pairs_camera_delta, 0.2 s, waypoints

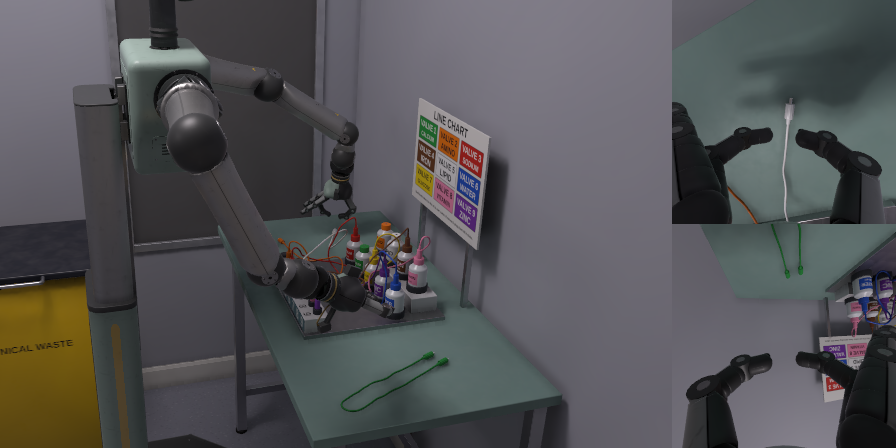R 99 170 1585, 73 27 62, -53 -34 78, 24, tips 0 -22 129, 23 99 132, 0 20 131, -23 102 129. L -6 -23 2460, -12 81 57, 98 20 -7, 23, tips 0 21 129, 23 -103 129, 0 -19 131, -23 -103 129. Base. Camera 993, 3 -92 -39

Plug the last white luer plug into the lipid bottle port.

R: position x=+0 y=+0 z=+0 rotation rx=+0.0 ry=+0.0 rz=+0.1 grip=-1 thumb thumb_x=+0 thumb_y=+0 thumb_z=+0 index index_x=+0 index_y=+4 index_z=-4 middle middle_x=+0 middle_y=+0 middle_z=+0 ring ring_x=+0 ring_y=-1 ring_z=+0 | L: position x=+0 y=+7 z=+7 rotation rx=+0.0 ry=+0.4 rz=+0.3 grip=-1 thumb thumb_x=+0 thumb_y=+0 thumb_z=+0 index index_x=+0 index_y=+1 index_z=+0 middle middle_x=+0 middle_y=+0 middle_z=+0 ring ring_x=+0 ring_y=+0 ring_z=+0 | base forward=+0 left=+0 turn_left=+0.0
